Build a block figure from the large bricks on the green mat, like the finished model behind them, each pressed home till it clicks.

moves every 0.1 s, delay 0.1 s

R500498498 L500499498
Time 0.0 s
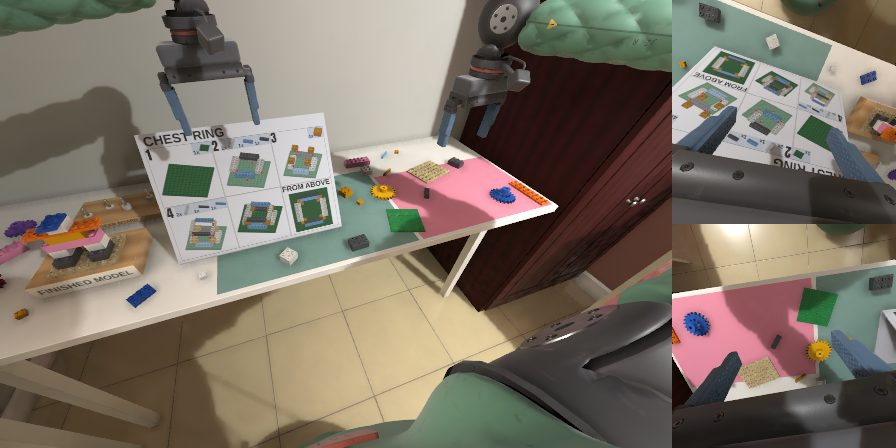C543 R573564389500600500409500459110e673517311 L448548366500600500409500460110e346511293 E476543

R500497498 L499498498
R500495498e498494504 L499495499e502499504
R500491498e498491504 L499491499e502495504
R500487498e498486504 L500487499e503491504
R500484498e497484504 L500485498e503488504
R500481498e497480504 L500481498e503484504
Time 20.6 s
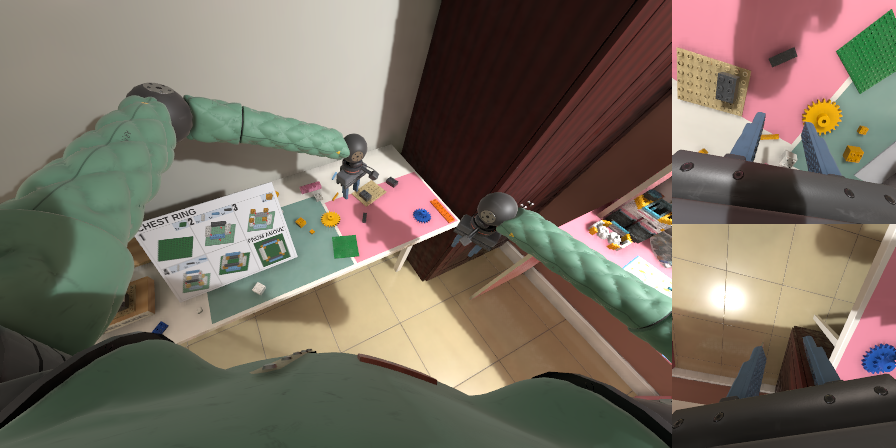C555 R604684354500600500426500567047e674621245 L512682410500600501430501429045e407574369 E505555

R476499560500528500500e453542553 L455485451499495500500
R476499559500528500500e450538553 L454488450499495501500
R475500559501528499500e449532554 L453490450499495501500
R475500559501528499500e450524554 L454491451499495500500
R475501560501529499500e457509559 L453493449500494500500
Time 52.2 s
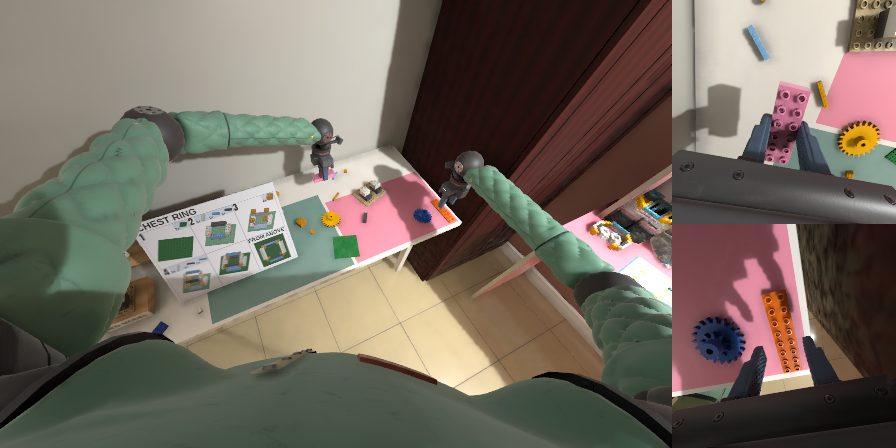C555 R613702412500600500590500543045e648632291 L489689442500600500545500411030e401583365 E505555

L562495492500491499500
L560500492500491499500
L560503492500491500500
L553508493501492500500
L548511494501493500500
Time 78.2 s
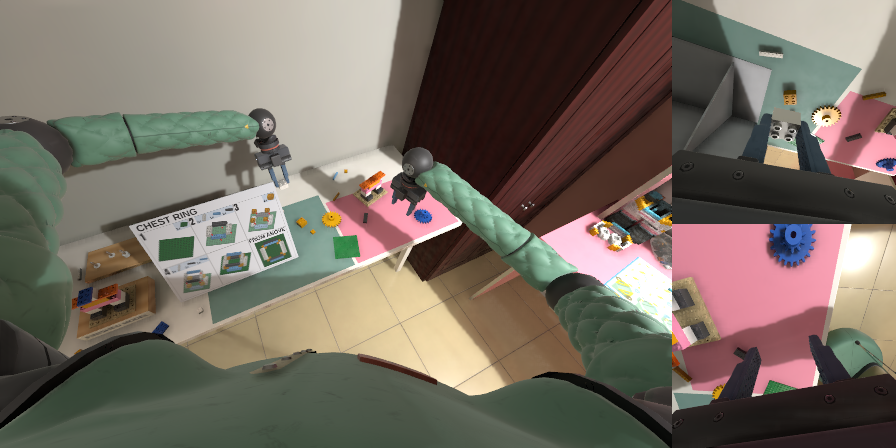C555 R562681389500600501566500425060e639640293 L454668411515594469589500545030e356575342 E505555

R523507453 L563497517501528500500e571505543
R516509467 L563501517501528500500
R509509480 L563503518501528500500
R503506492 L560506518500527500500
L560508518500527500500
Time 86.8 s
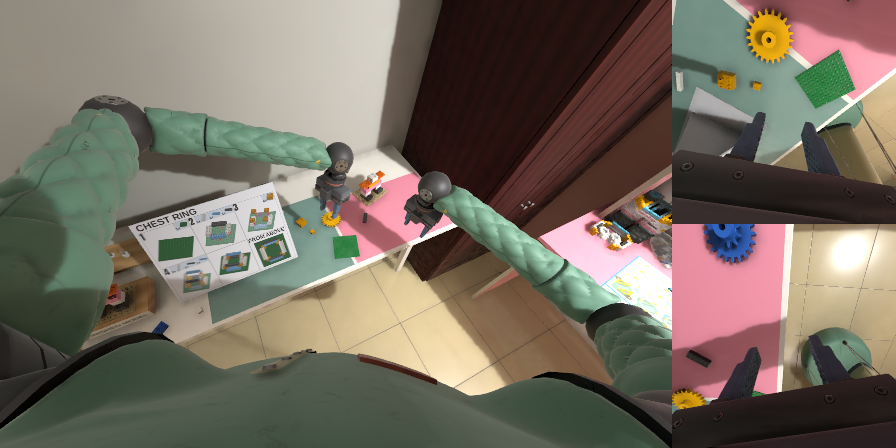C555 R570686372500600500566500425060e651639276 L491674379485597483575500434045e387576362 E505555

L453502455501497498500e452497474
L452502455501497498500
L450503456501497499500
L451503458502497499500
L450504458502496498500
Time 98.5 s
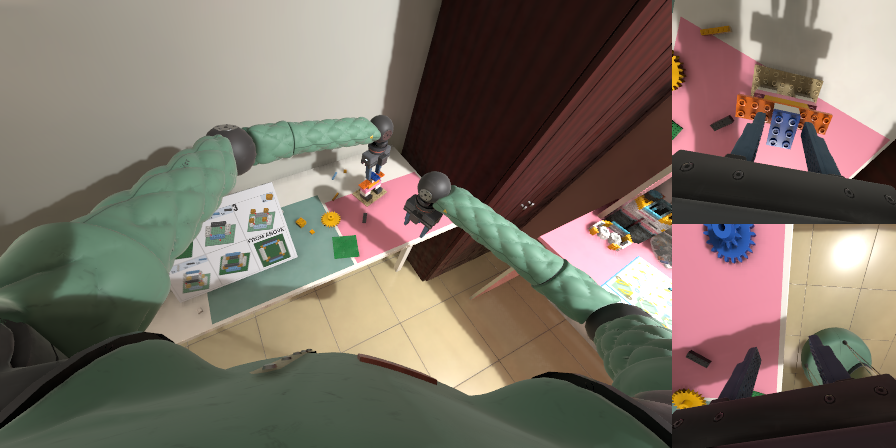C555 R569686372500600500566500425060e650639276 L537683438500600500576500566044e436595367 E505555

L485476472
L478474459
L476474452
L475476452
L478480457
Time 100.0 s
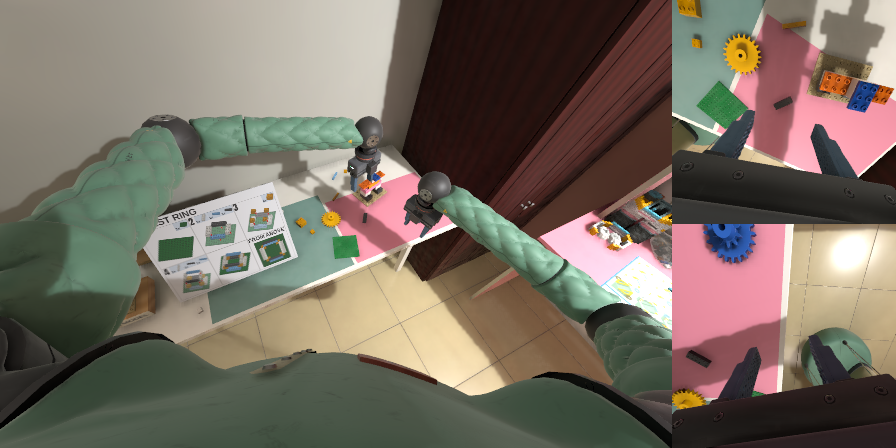C555 R569686372500600500566500425060e651639276 L523667409500600500576500566069e406588365 E505555

hold
hold
hold
hold
hold
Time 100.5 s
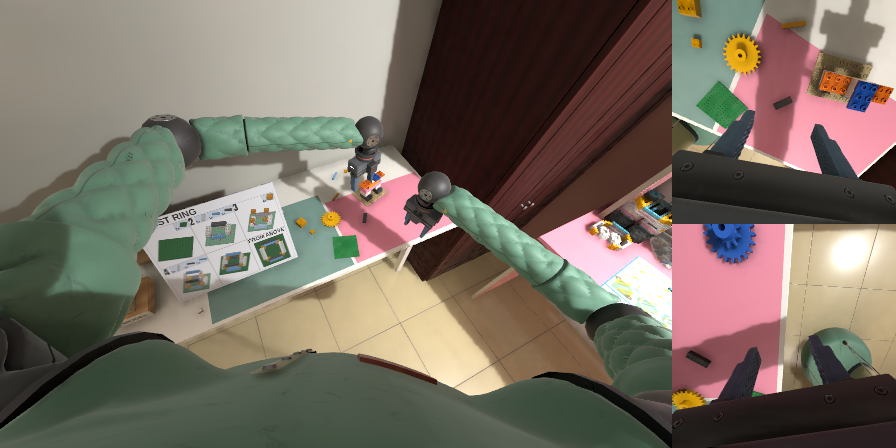C555 R569686372500600500566500425060e651639276 L523667409500600500576500566069e406588365 E505555

hold
hold
hold
hold
hold
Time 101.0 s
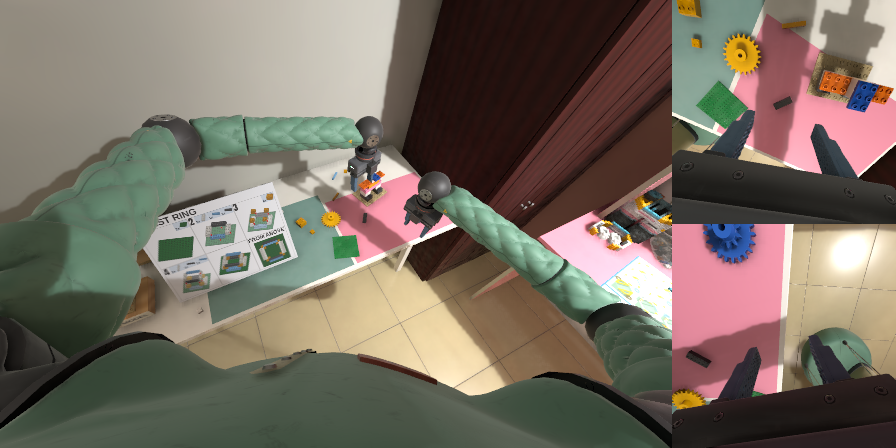C555 R569686372500600500566500425060e651639276 L523667409500600500576500566069e406588365 E505555

done
